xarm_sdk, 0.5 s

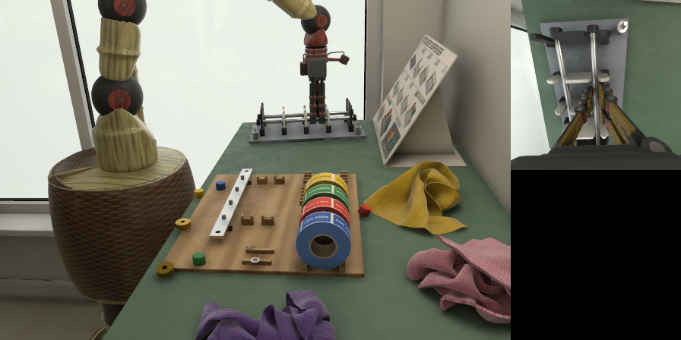R 505 311 57, -1 1 -100, 18 -98 -1, 11. Camera 690 -1101 450, -25 90 -36, 97 24 -7
arm.set_servo_cartesian([504.6, 310.7, 57.2, -179.6, 0.4, 10.6])
arm.set_gripper_position(71)

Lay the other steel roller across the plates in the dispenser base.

arm.set_servo_cartesian([503.1, 310.6, 58.8, -179.6, 0.5, 10.6])
arm.set_gripper_position(1)
